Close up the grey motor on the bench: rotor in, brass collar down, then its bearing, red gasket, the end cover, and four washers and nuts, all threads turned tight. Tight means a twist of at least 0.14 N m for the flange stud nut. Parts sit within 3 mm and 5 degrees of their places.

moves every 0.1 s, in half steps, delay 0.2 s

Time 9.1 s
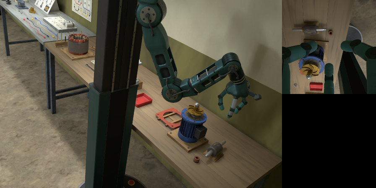C531 R618657503500600500403500476050t500467653i529517652m471517652e554644512

R510506474480478497500
R515508463472470496500
R517508457465462497500
R519510450462460499500
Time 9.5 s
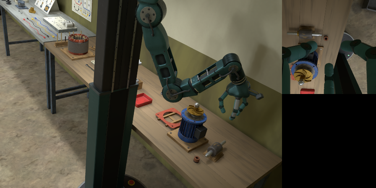C531 R620658499502599489406498465050t500467653i529517652m471517652e554643512

R520510447461458502500
R521510446461458505500
R521512446462458506500
R521512446463458508500
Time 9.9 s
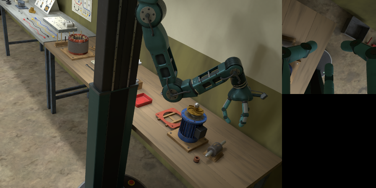C531 R624660487509593464421484441050t500467653i529517652m471517652e554643512

R522510450462456509500
R521512456463454511500
R521514461467454513500
R520514464470454513500
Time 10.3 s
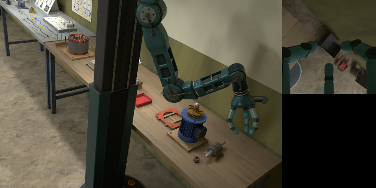C531 R629662475519580443445461426050t500467653i529517652m471517652e555643511

R522516470470454513500
R523518475470452513500
R524518482473450514500
R523520487475450514500
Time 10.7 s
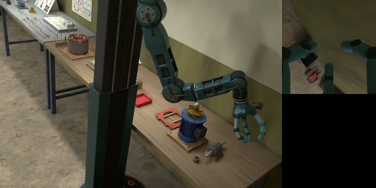C531 R634665468533568435476439424050t500467653i529517652m471517652e554643510

R522522493475450514500
R522522499475450514500
R519524505478450514500
R519526511479448516500
